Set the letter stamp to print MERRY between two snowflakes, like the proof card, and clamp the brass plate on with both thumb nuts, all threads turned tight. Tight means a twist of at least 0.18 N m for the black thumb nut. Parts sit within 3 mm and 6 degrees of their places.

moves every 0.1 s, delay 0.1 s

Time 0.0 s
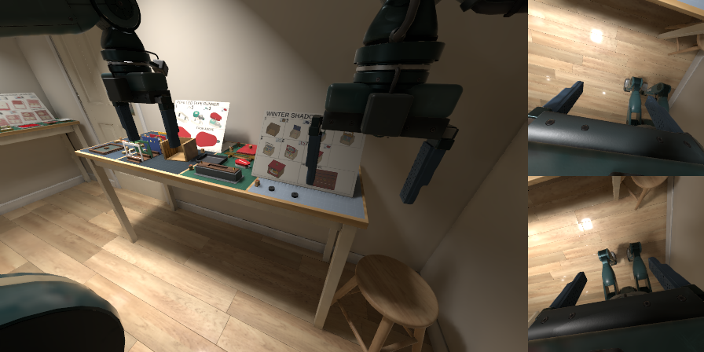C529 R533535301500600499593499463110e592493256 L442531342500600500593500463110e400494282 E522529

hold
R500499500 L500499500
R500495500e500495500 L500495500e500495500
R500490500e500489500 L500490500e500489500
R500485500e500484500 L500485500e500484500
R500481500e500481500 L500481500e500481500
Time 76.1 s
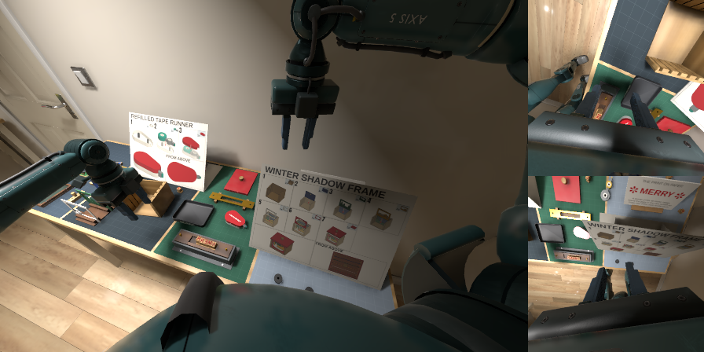C543 R521558333500600501600500502035e591506310 L402614334513599496511503599053e385561261 E483543

R542536528501507500500e527522490 L447494514502494508500e502487507
R541536528502506500500 L453494511502495507500
R541535528502504500500 L463495507502496506500
R541535528 L476497504501497504500
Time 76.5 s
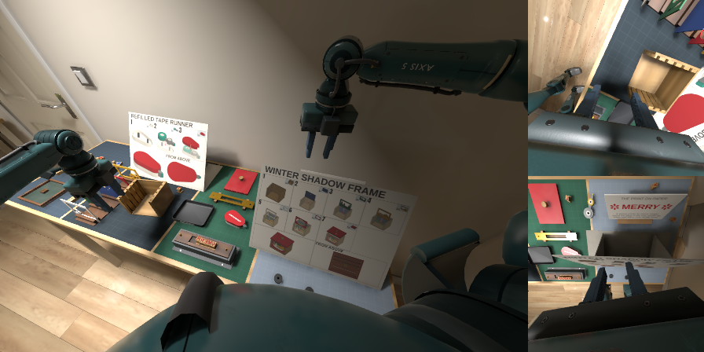C543 R536571343500600502600500493035e603516307 L383611339504600499503501600053e385556264 E483543

R542536528501500499500 L488498502
R542536528502499499500
R541536527502498499500e510512493
R541535527501497500500
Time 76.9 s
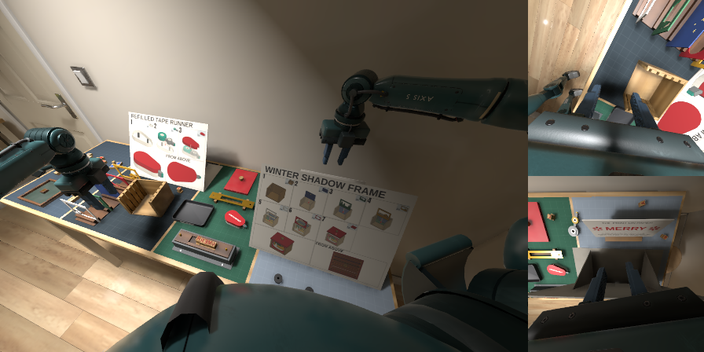C543 R556588357500600504600500493035e610526303 L377610340500600500501500600053e386554265 E483543

R541535528501497500500
R541536528
R540535528
R537532527
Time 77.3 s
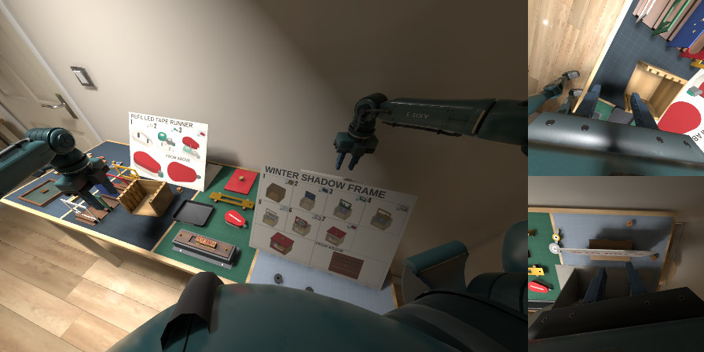C543 R574603368500600504600500496035e611531303 L377610340500600500501500600053e386554265 E483543

R530526524
R522521521
R514515518
R510510514
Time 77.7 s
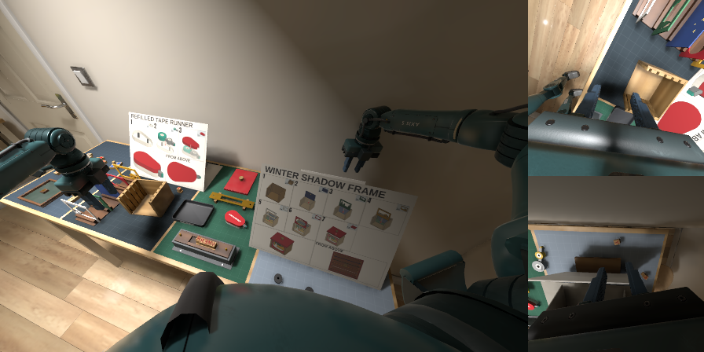C543 R586614378500600504600500496035e608536307 L377610340500600500501500600053e386554265 E483543

R505505508
hold
hold
hold
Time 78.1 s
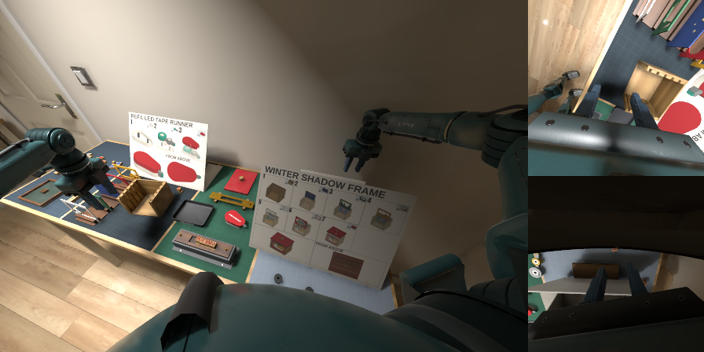C543 R588616381500600505600500496035e605537309 L377610340500600500501500600053e386554265 E483543

hold
R500509502501500499500
R499519505502500499500
R498529506502500500500
R499534507502500500500e488512509
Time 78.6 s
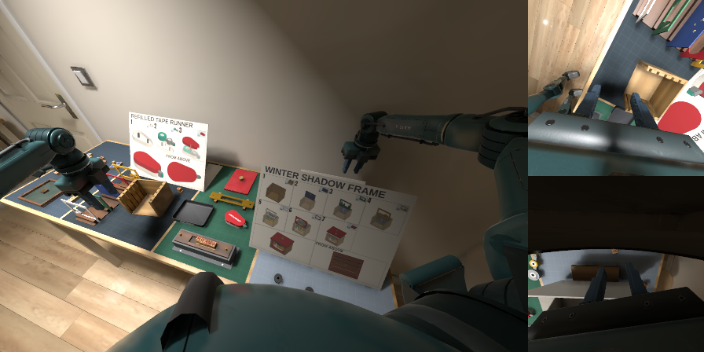C543 R587620382501600506600500496035e604539310 L377610340500600500501500600053e386554265 E483543

R499536505502500500500
R499534504
R500532502501500500500
R500527501
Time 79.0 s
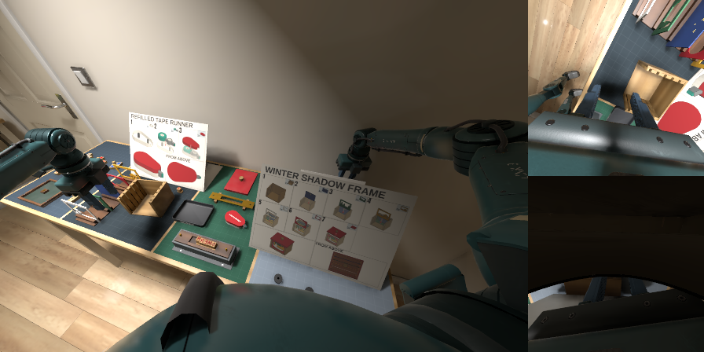C543 R587635384501600508600500496035e599545314 L377611340500600500501500600053e386555265 E483543

R500522500
R500518500
R500515500
R500512500
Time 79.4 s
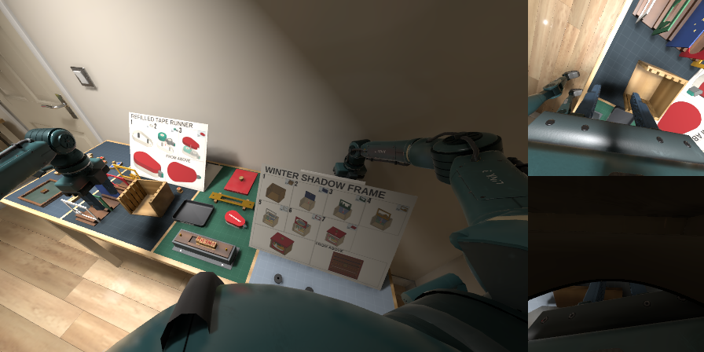C543 R587645384500600509600500496035e596552315 L377611340500600500501500600053e386555265 E483543

R500508500
R500505500
hold
hold
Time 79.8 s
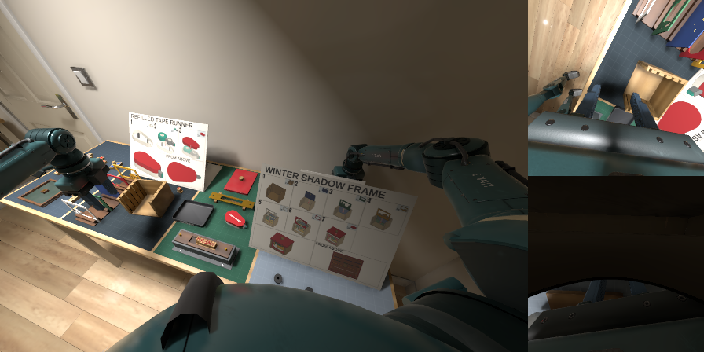C543 R587649384500600509600500496035e594554316 L377611340500600500501500600053e386555265 E483543

hold
R500500500500500500474
hold
hold
hold
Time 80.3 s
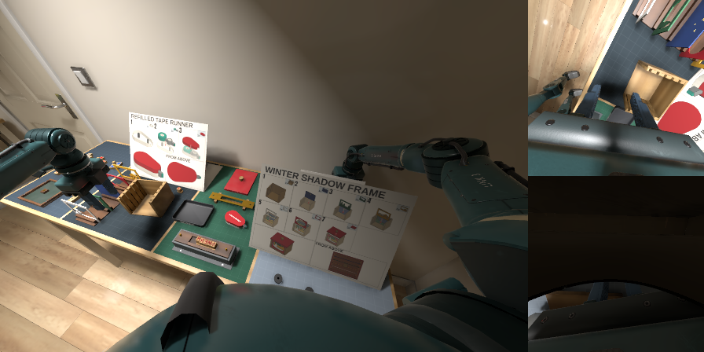C543 R587649384500600509600500496020e594554316 L377611340500600500501500600053e386555265 E483543

hold
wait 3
R500494500
R500487500
R500479500
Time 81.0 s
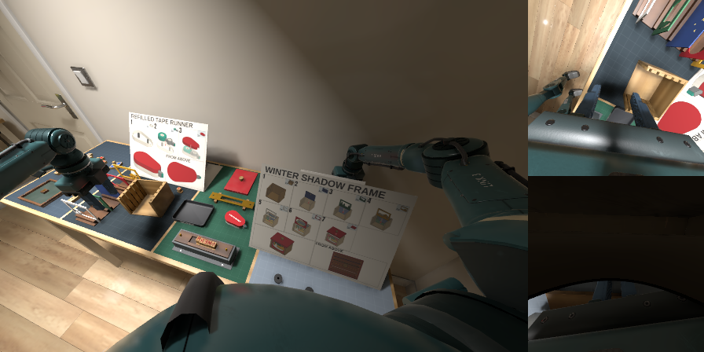C543 R587648384500600509600500496015e594554316 L377611340500600500501500600053e386555265 E483543

R500473499
R500469499
R499468499
R495467496
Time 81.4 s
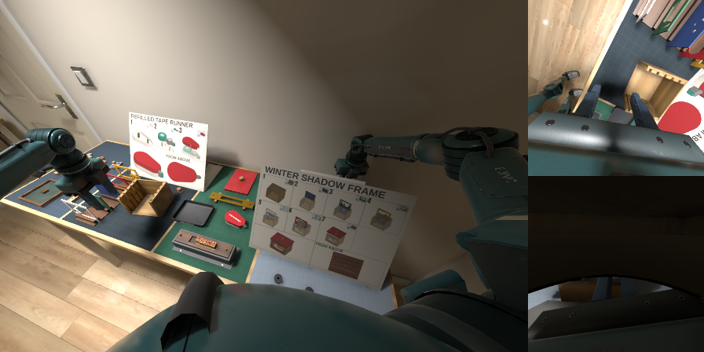C543 R587637384500600509600500496015e599547314 L377611340500600500501500600053e386555265 E483543

R490465492e513478492
R484460488e513475489
R478456486
R472456488
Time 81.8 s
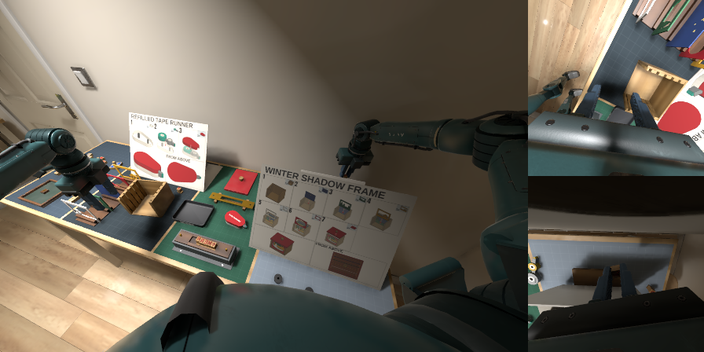C543 R584625382501600509600500496015e604538310 L377611340500600500501500600053e386555265 E483543

R466459493
R457463500
R449467504
R443475503e472485518
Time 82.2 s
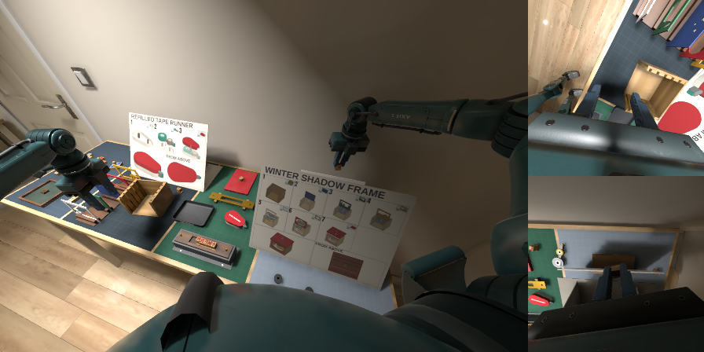C543 R571607378501600509600500496015e604531309 L377611340500600500501500600053e386555265 E483543

R440483499e469486518
R439490496
R438494493500499501500
R438498491500494500500
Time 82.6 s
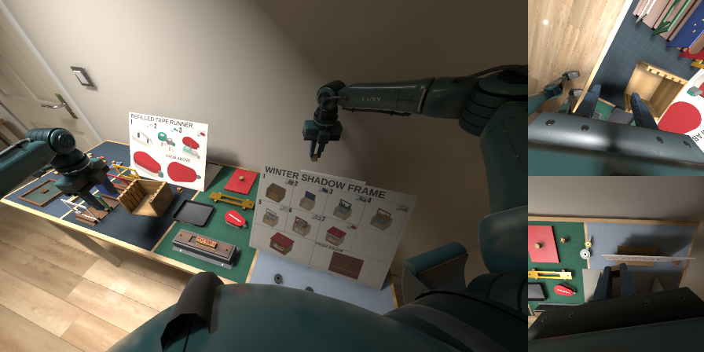C543 R544596378501600509600499496015e592526317 L377611340500600500501500600053e386555265 E483543

R438499490501489500500
R438501488502484499500e462497512
R439503486502480499500e461497510
R440504483502477499500e460499509
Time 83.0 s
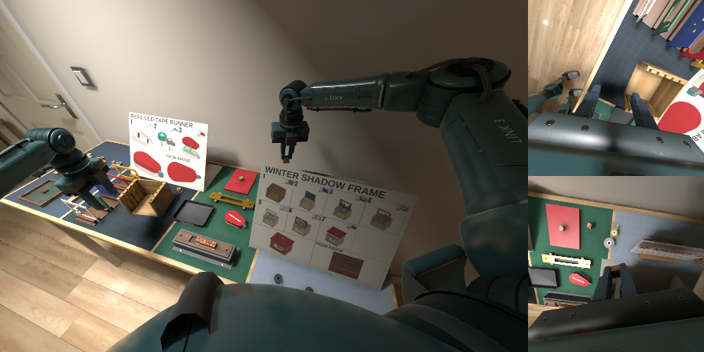C543 R518596374500599510599498510015e576524323 L377610340500600500501500600053e386554265 E483543

R440506480502476499500
R443508476502476498500
R445510472502476498500
R448512467502475498500
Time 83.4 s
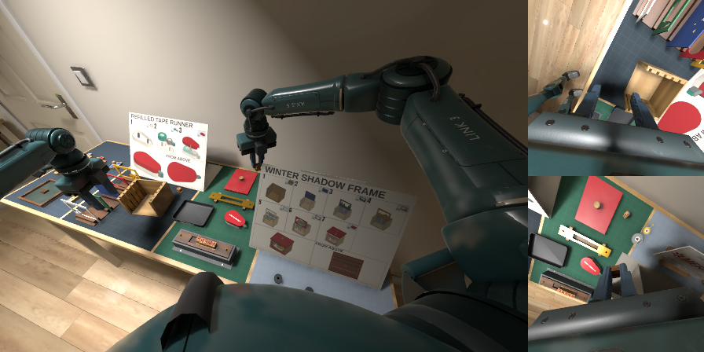C543 R493598365499599513590495543015e559525326 L377611340500600500501500600053e386555265 E483543

R452516463502474497500
R456518459502474497500
R460520457502474497500e466504495
R461523458503473497500
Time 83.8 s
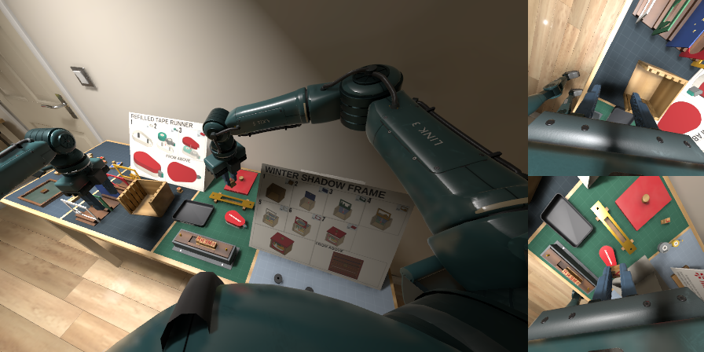C543 R472605350498599515568490573015e544528326 L377611340500600500501500600053e386555265 E483543

R461525459503473497500
R460528460502479497500
R461530464501486498500
R464531469501493499500
